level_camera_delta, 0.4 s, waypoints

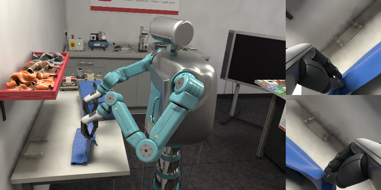R -253 627 1242, -3 100 -1, -98 -3 -19, 0, tips 16 38 125, 22 51 126, 8 51 125. L -215 633 1024, -4 100 -1, 98 4 19, 0, tips 15 -37 125, 21 -50 125, 4 -48 125. Base. Camera 768, 2 37 93, 100 -6 0

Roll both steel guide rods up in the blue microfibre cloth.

R491488498t504534483i497479489m498489494 L493491498500500499501t504465483i498520489m501511494 B501500500
